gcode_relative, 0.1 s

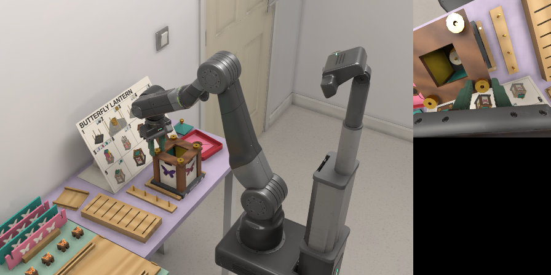R 526 -63 163, 0 0 -100, 29 96 0, 34. Base. Camera -444 1200 1378, 42 -69 -59, -85 -52 1

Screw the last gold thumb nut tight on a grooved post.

G91 G1 X0.0 Y-0.1 Z0.5 A0.0 B0.0 C0.2 S0.2
